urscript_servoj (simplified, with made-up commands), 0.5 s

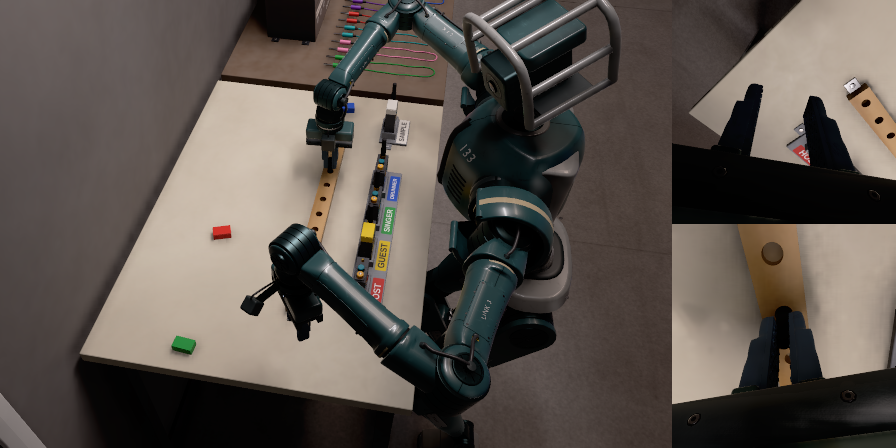R joints 108 39 -117 109 -81 71 -28, 429 -160 911, -1 0 -100, -100 -6 1, 10. L joints 109 80 -89 107 -81 107 -116, 380 410 1055, 1 0 -100, 58 -82 1, 35. Torso joints 368. Base. Camera 217 989 1995, 11 -65 -75, -98 -18 1
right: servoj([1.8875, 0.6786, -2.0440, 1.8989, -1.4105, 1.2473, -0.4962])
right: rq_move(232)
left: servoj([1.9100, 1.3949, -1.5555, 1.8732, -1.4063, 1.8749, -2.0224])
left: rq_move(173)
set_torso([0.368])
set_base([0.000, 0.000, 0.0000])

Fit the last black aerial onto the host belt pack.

right: servoj([1.9724, 0.6149, -1.9668, 1.9188, -1.3052, 1.3288, -0.6964])
right: rq_move(254)
left: servoj([1.9100, 1.3951, -1.5555, 1.8718, -1.4063, 1.8750, -2.0239])
set_base([0.000, 0.000, -0.0001])
